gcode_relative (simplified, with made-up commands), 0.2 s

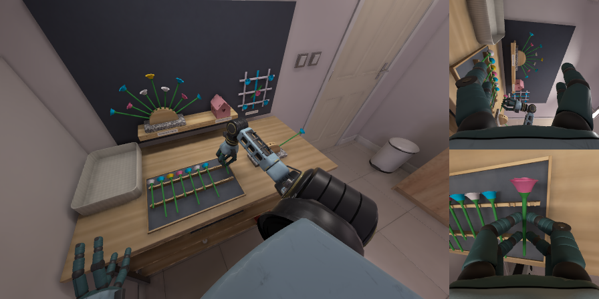R 457 -435 90, 19 15 -97, -46 -86 -22, 3, tips 18 -9 131, 19 10 131, -19 10 131, -19 -10 131. L 397 70 197, 89 -46 6, -2 8 100, 112, tips 19 66 131, 19 -66 131, -19 -66 131, -19 66 131. Base. Head -47 43. Camera 108 -62 652, 50 -53 -69, -73 -68 0

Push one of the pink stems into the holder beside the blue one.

T1 G91 G1 X-9.6 Y-37.6 Z16.1 A0.3 B-6.0 C-5.0 S0.1
T2 G91 G1 X-0.3 Y-0.1 Z0.2
